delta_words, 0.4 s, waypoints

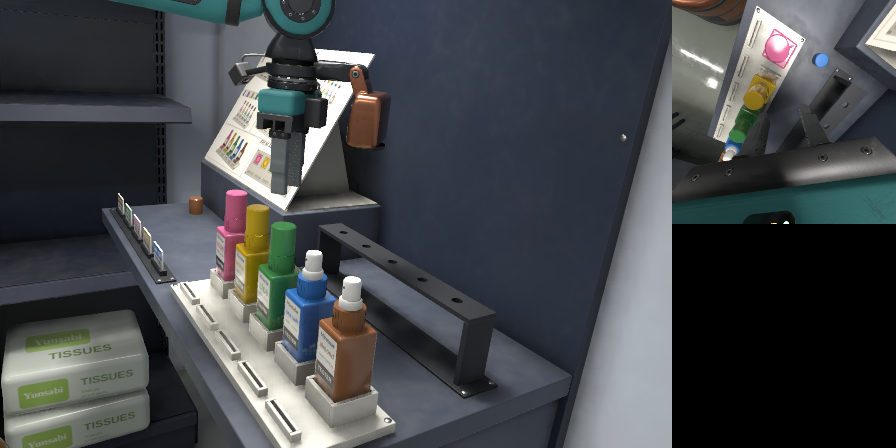R -52 172 705, 0 100 -1, 29 1 96, 43. Camera 1165, 3 31 95, 100 -9 0

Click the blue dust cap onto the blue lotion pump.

R left 9 down 98 away 96 tipaway 1 cw 30
